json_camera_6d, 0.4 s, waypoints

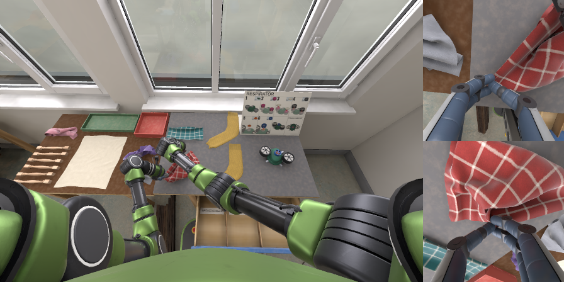R -196 99 928, -12 51 85, -67 59 -45, 0, tips 0 -5 144, 12 4 146, -12 3 147. L -282 207 866, 0 45 89, 100 0 0, 0, tips 0 0 143, 12 -6 148, -12 -10 145. Base. Head 0 57. Camera 1651, 0 -54 -84
{"right": {"position": [-0.196, 0.099, 0.928], "rotation": [0.732, 0.626, -0.267, -0.670, 0.593, -0.447], "gripper": 0.000, "thumb": [0.000, -0.005, 0.144], "index": [0.012, 0.004, 0.146], "middle": [-0.012, 0.003, 0.147]}, "left": {"position": [-0.282, 0.207, 0.866], "rotation": [-0.002, -0.893, 0.451, 1.000, -0.002, 0.000], "gripper": 0.000, "thumb": [0.000, 0.000, 0.143], "index": [0.012, -0.006, 0.148], "middle": [-0.012, -0.010, 0.145]}, "base": [0.000, 0.000, 0.000], "head": [0.002, 0.999]}

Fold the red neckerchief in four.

{"right": {"position": [-0.179, 0.070, 0.895], "rotation": [0.697, 0.672, -0.251, -0.705, 0.577, -0.413], "gripper": 0.000, "thumb": [0.000, 0.019, 0.129], "index": [0.012, -0.015, 0.136], "middle": [-0.012, -0.018, 0.135]}, "left": {"position": [-0.287, 0.160, 0.836], "rotation": [-0.017, -0.920, 0.391, 1.000, -0.016, 0.008], "gripper": 0.000, "thumb": [0.000, -0.020, 0.129], "index": [0.012, 0.018, 0.135], "middle": [-0.012, 0.005, 0.138]}, "base": [0.000, 0.000, 0.000], "head": [0.002, 0.999]}
